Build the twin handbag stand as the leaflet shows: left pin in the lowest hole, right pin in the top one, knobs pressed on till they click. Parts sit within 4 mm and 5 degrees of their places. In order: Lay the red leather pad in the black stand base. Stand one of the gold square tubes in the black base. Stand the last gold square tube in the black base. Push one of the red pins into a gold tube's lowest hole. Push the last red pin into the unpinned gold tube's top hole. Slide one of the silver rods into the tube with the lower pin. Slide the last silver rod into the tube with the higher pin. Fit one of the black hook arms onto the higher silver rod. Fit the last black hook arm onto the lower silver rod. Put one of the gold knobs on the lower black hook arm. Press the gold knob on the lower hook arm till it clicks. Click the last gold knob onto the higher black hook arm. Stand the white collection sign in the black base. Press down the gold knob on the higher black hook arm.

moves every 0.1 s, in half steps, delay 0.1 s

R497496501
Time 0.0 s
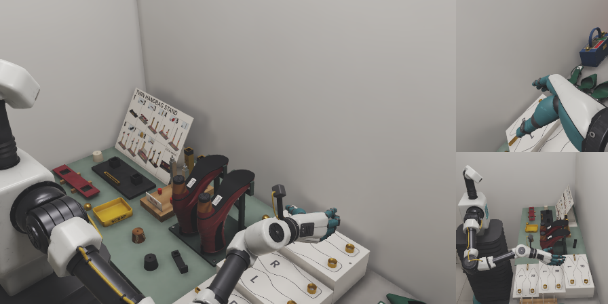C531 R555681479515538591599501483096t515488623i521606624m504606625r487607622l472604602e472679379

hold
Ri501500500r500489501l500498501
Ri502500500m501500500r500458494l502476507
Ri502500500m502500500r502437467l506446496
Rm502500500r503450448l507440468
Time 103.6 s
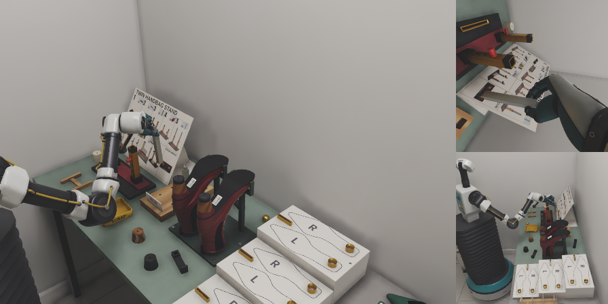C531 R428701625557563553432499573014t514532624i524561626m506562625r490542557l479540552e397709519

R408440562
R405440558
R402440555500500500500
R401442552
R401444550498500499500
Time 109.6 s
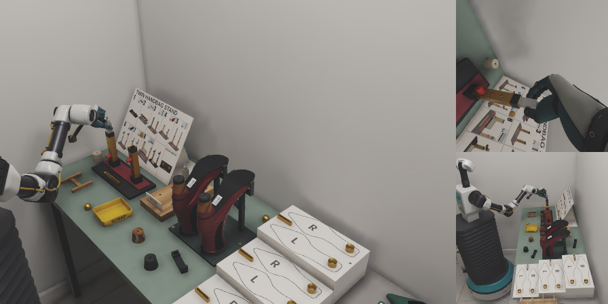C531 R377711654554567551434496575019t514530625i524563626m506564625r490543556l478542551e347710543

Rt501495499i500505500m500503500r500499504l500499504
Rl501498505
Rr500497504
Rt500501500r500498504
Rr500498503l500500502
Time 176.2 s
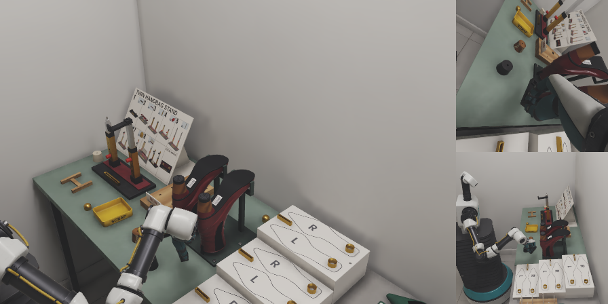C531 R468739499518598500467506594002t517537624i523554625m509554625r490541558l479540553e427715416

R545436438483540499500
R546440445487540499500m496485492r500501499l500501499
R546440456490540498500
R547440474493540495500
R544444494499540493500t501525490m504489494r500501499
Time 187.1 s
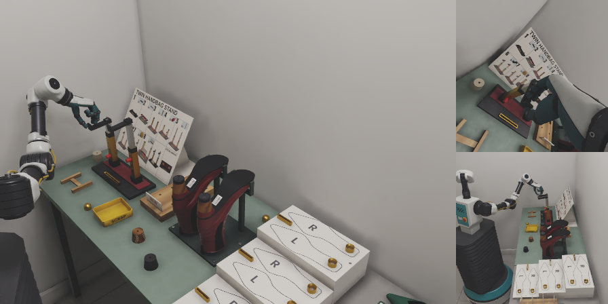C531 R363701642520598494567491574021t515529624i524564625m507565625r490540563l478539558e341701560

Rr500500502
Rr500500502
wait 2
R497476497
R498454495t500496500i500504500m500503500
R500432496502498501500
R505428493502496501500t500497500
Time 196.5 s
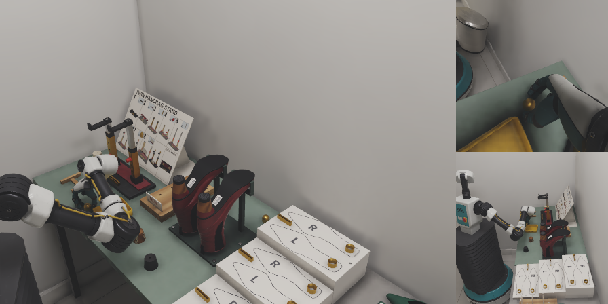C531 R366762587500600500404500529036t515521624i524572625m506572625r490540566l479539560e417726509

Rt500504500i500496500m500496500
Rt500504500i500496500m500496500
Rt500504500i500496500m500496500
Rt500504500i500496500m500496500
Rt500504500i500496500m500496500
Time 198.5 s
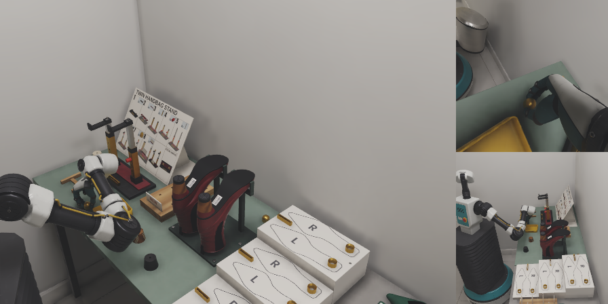C531 R366761587500600500404500529019t516529624i523562625m507563625r490541558l479540553e418725510

R493402521501514498500t501523493i499489497m499489496
R490394539503524497500t502524492m499488495r500501499
R492392555505532498500i498488496r500501499
R492392562505534498500m500487494
R498394564505536498500r500501499
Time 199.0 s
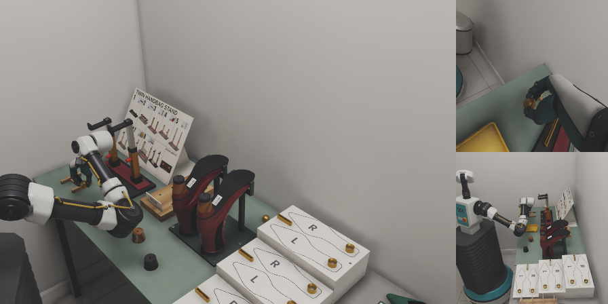C531 R365737594502600502409501542018t515529624i524562625m506564625r490542556l478541551e418719519

R501396565505536498500
R509398567506536500500
R516402571506536502500
R525410575504536502500
R534416581503536503500
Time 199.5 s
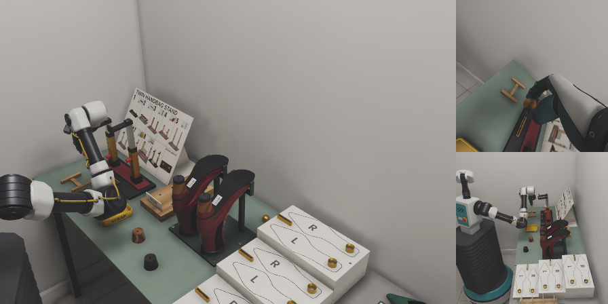C531 R366712611502600505426498567018t515529624i523562625m506563625r490543556l478542551e400719539

R537422589503538503500
R539428594501538503500
R531438597499538502500
R523448598497536501500
R515460595496536500500
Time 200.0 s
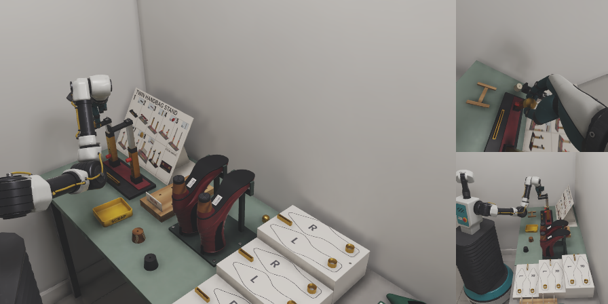C531 R374694634500600505451496587018t515529624i523562625m506563625r490543556l478542551e382704557

R513472585494532498500
R508488570496528498500
R506510548499520497500
R506524528499514497500
R504528512
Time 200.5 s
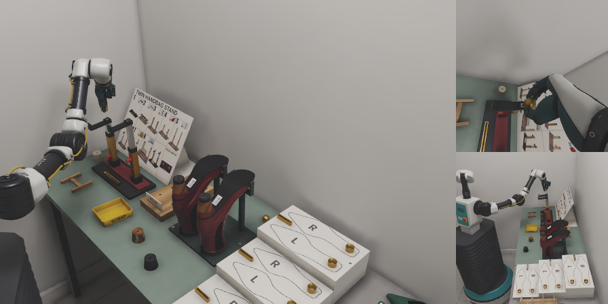C531 R377689653500600499474501597018t515529624i523562625m506563625r490543556l478542551e368683566

R500520504
R500514500503500499500
R499506497
R500502496t501524491i499489496
hold
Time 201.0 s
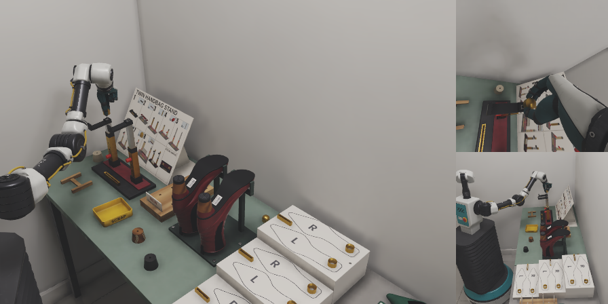C531 R377695655501600499477501597018t515529624i523562625m506563625r490543556l478542551e368685565

hold
hold
hold
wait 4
R498496495
hold
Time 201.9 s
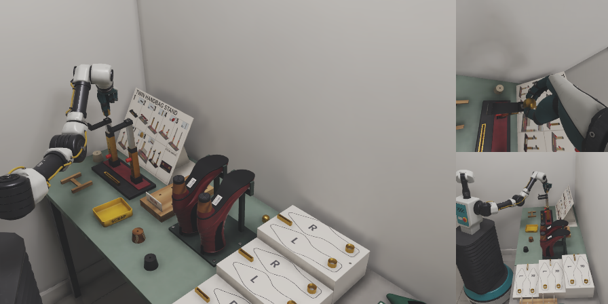C531 R378695655501600499477501597018t515529624i525561625m507563625r490543556l478542551e368685565

R498494495
R498494495
hold
hold
R496500494501500498500
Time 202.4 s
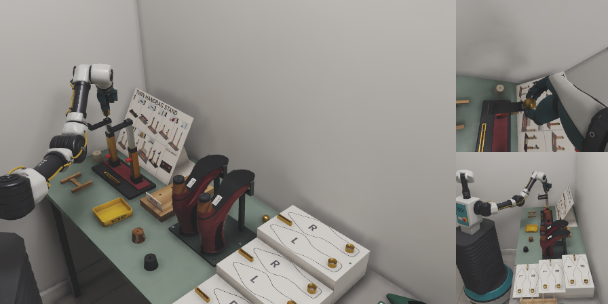C531 R377695655501600500477501597018t515529624i525561625m507563625r490543556l478542551e368686565

R497502492502500496500
hold
hold
R497496497
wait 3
Rt503524492m499487494
hold
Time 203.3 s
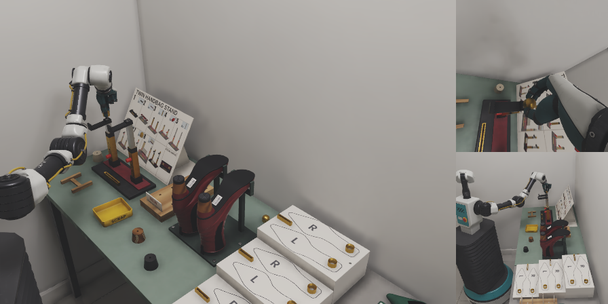C531 R377696654502600500477500597018t515529624i525561625m507563625r490543556l478542551e368688565

hold
R499498497501500498500
R499502497
R497508497
R497512497
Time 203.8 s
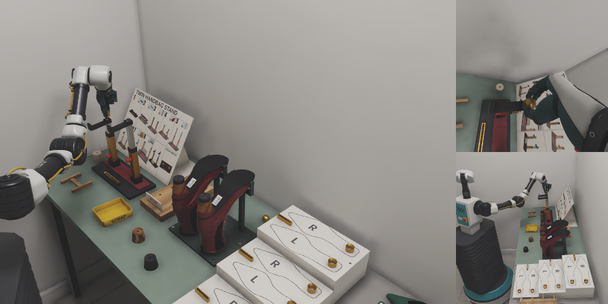C531 R377696655503600500477500597018t516529624i525561625m506563625r490543556l478542551e368688565

R498512495
R500510496
R500504496
R499500497
hold
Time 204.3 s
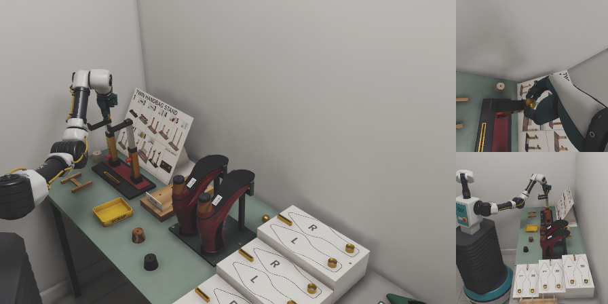C531 R377700654503600500477500597018t516529624i525561625m506563625r490543556l478542551e368691564

hold
R500498496t502531488i497486495m499484493
R502500496t503532487m499483492
R502508496t503532486i497485494
R499518497
R497526497
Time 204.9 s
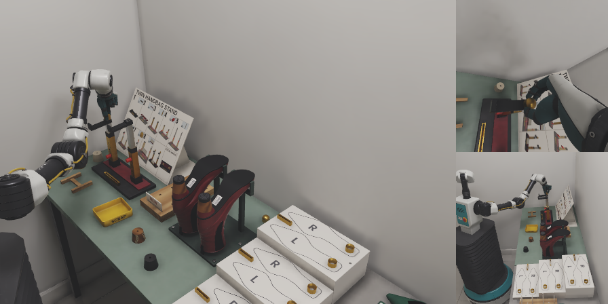C531 R378700654503600501477500597018t516530624i524561625m506563625r490543556l478542551e369691564

R499532497
R499532497t503533486m500484494
hold
R499530497
hold
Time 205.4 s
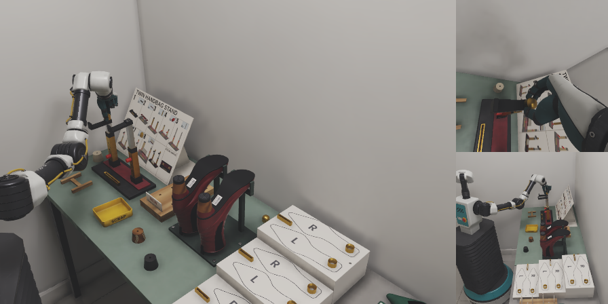C531 R377701654503600503477498597017t516529624i525560624m506563624r490543556l478542551e369692564

hold
R499518497
R499508497
R496502498
R497496497
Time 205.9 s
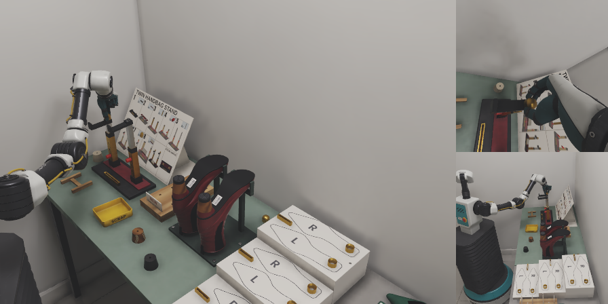C531 R378700654503600502477499597017t516529624i525560624m507563624r490543556l478542551e369692564

R498492495
R498490495
R498490495
hold
Rm499483492
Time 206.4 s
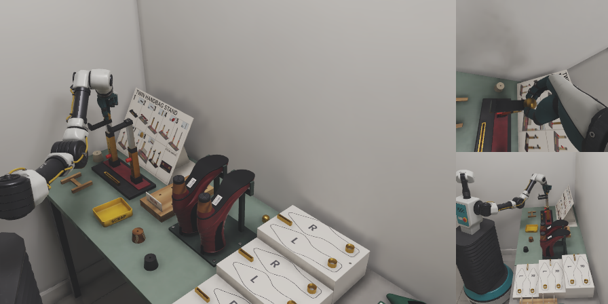C531 R378700654503600500477500597017t516530624i525560624m507563625r490543556l478542551e368691564

hold
hold
Rt501517495i498493498m499491497
R499494497t500501500i499500500m499500500
Rt500498500i500502500m500502500
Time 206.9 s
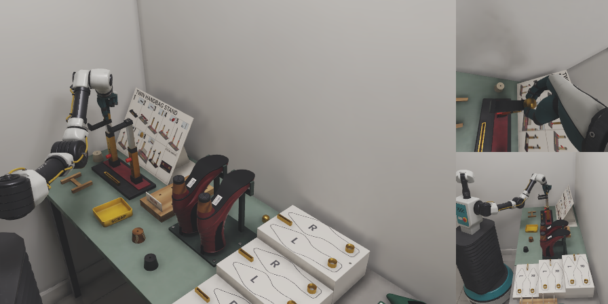C531 R377699654503600500477500597019t516529624i525561625m507564626r490543556l478542551e368691564

Rt500497500i500504500m500504500
Rt500494500i500507500m500507500r500499502l500499501
Rt500494500i500507500r500498506l501497503
Rt500497500i499505500m500503499r500499504l501498505
Rr500499503
